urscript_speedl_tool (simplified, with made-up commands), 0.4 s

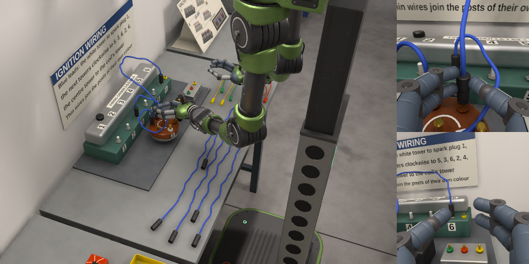R 59 1259 1756, -95 -16 25, 26 0 97, 28, tips 0 -23 146, 12 21 146, -12 22 147. L -164 1298 1531, -95 17 27, 29 8 95, 10, tips 0 15 145, 12 -13 146, -12 -12 146. Base. Camera 1420, 0 68 73, 100 0 0

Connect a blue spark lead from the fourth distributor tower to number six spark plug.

right: speedl(in_tool([0.001, -0.001, -0.002, 0.00, 0.00, 0.00]), a=5)
right: rq_move(198)
right: set_thumb([0.000, 0.000, 0.000])
right: set_index([0.000, 0.000, 0.000])
right: set_middle([0.000, 0.000, 0.000])
left: speedl(in_tool([-0.035, 0.002, 0.005, 0.00, 0.00, 0.00]), a=5)
left: rq_move(255)
left: set_thumb([0.000, -0.019, -0.016])
left: set_index([0.000, 0.016, -0.010])
left: set_middle([0.000, 0.017, -0.012])
set_base([0.000, 0.000, 0.000])
